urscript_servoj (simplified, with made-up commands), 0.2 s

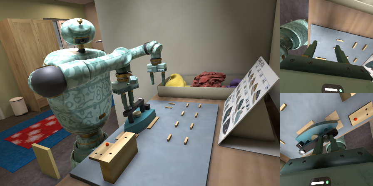R joints 112 33 -89 116 -118 113 67, 437 -105 951, 0 -1 -100, -36 -93 1, 23. L joints 119 59 -98 122 137 -111 8, 439 251 952, 0 0 -100, 100 -1 0, 60. Torso joints 225. Base. Camera 824 -659 1226, -48 82 -31, 88 46 -13
right: servoj([1.9489, 0.5710, -1.5489, 2.0255, -2.0626, 1.9760, 1.1729])
right: rq_move(201)
left: servoj([2.0825, 1.0261, -1.7020, 2.1279, 2.3855, -1.9376, 0.1456])
left: rq_move(116)
set_torso([0.225])
set_base([0.000, 0.000, 0.0000])

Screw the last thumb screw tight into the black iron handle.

right: servoj([1.8890, 0.5756, -1.4858, 2.0230, -2.1194, 2.0299, 1.6462])
right: rq_move(215)
left: servoj([2.0824, 1.0251, -1.7021, 2.1266, 2.3858, -1.9379, 0.1454])
set_base([0.000, 0.000, 0.0002])
